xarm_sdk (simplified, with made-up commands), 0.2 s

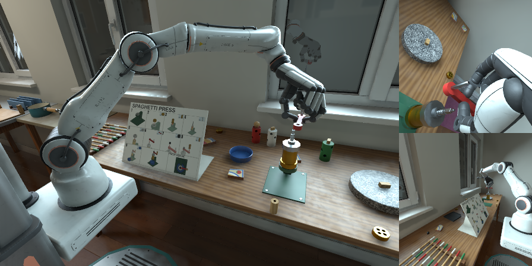R 461 -617 1078, -30 -1 -95, -10 -99 5, 2, tips 25 49 155, 26 81 157, 9 64 89, -14 61 80, -31 60 72. Base. Camera -248 -620 1397, 78 42 -46, 44 -90 -7
arm.set_servo_cartesian([460.9, -617.0, 1078.0, 177.2, 17.3, -6.5])
arm.set_gripper_position(12)
arm.move_thumb(24.7, 49.3, 154.8)
arm.move_index(26.4, 80.9, 156.8)
arm.move_middle(9.2, 64.0, 89.2)
arm.move_ring(-14.2, 60.8, 79.8)
arm.move_little(-31.2, 59.5, 72.5)
base.move(0.0, 0.0, 0.0)

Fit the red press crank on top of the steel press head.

arm.set_servo_cartesian([481.7, -612.8, 1074.1, 176.8, 17.3, -6.9])
arm.set_gripper_position(1)
arm.move_thumb(26.2, 58.9, 151.0)
arm.move_index(27.8, 71.6, 152.1)
arm.move_middle(9.3, 64.0, 89.1)
arm.move_ring(-14.4, 61.2, 79.5)
arm.move_little(-30.7, 59.5, 72.5)
base.move(0.0, -0.2, 0.0)
